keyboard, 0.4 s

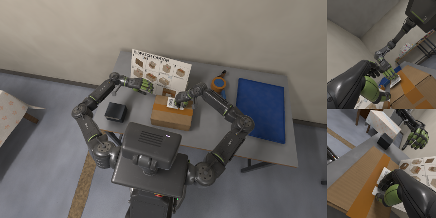R 115 1052 525, 10 99 -5, -98 10 19, 14, tips 15 32 125, 21 61 125, 4 61 125, -12 62 121, -28 64 110. L -104 974 585, 73 67 -16, -63 74 22, 59, tips 15 -10 125, 21 -85 126, 4 -82 126, -13 -83 122, -29 -87 109. Base. Camera 1977, 0 90 43, 100 0 0

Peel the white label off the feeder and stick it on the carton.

R> z5 index 1 0 1 L> a57 r46 w12 z22 middle 0 -4 -1 ring 0 -1 -1 little 1 -3 -2
